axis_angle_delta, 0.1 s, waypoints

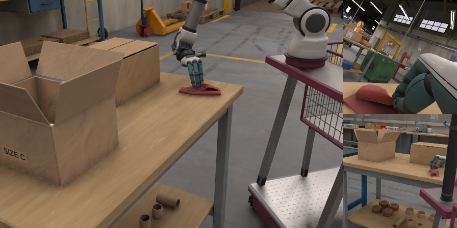R 766 -39 841, -3 65 -76, 15 75 64, 0, tips 12 36 124, 19 46 124, 4 47 125, -12 47 122. Camera 1215 1148 1299, -24 -87 -42, -96 27 -1

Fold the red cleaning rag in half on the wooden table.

position: 0.1 -0.2 0.0; rotation: 0.04 0.09 1.00 2.0; gripper: 0.0; thumb: 0.5 1.7 -0.6; index: 0.0 -0.9 -0.4; middle: 0.1 -0.5 -0.3
